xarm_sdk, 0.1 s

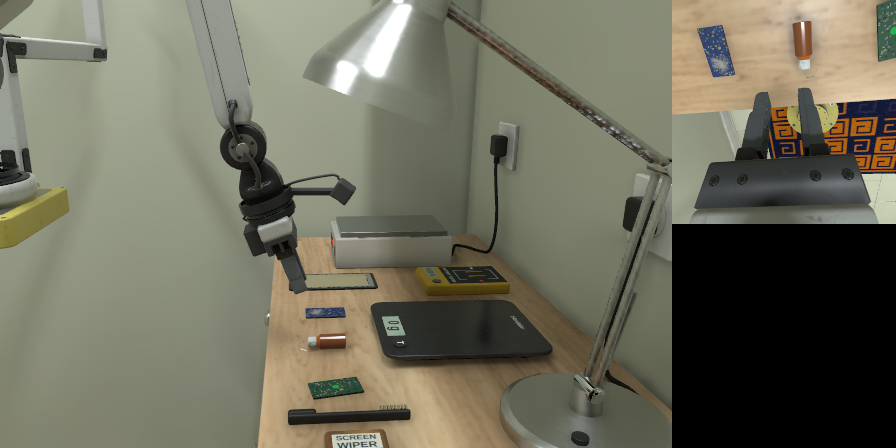R 469 70 93, 33 4 -94, 0 -100 -5, 23. Camera 465 -629 359, 7 96 -26, 100 -8 0
arm.set_servo_cartesian([468.7, 69.6, 93.1, -177.2, -19.3, -0.8])
arm.set_gripper_position(293)

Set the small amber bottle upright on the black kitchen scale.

arm.set_servo_cartesian([474.2, 52.4, 64.1, -178.9, -20.2, -0.2])
